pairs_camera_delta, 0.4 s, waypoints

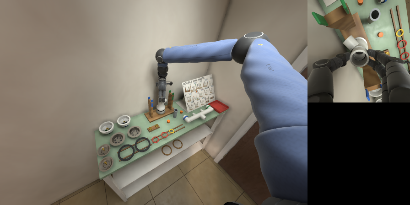R 67 -38 905, 1 78 62, 0 62 -78, 43, tips 0 -33 176, 15 32 178, -15 32 178. Base. Head -8 38. Camera 715, 0 -78 -62

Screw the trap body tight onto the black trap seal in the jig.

position x=+2 y=+1 z=+1 rotation rx=-0.1 ry=+36.0 rz=+28.5 grip=-15 thumb thumb_x=+0 thumb_y=+14 thumb_z=-4 index index_x=+0 index_y=-11 index_z=-2 middle middle_x=+0 middle_y=-11 middle_z=-3 | base forward=+0 left=+0 turn_left=+0.0 | head pan=+0.1 tilt=+0.0
